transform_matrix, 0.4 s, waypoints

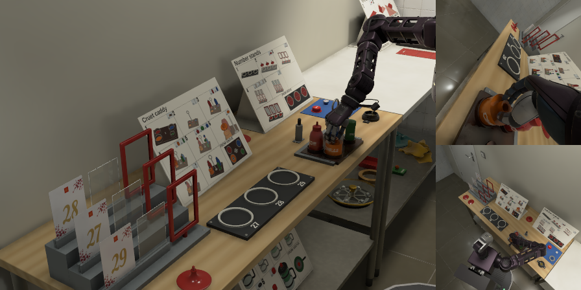R 407 -73 78, 14 -10 -98, 58 81 0, 21, tips 13 21 104, 20 54 105, 5 55 106, -9 36 47, -18 35 43. Base. Camera 296 1788 926, 25 -87 -43, -96 -26 -2
matrix: -0.800 0.583 0.143 0.407 0.574 0.813 -0.100 -0.073 -0.175 0.002 -0.985 0.078; gripper: 0.021; thumb: 0.013 0.021 0.104; index: 0.020 0.054 0.105; middle: 0.005 0.055 0.106; ring: -0.009 0.036 0.047; little: -0.018 0.035 0.043
base: 0.000 0.000 0.000

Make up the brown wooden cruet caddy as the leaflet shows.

matrix: -0.800 0.583 0.143 0.407 0.574 0.813 -0.101 -0.073 -0.175 0.002 -0.985 0.078; gripper: 0.036; thumb: 0.013 0.014 0.104; index: 0.020 0.063 0.105; middle: 0.005 0.064 0.106; ring: -0.008 0.033 0.051; little: -0.018 0.033 0.046
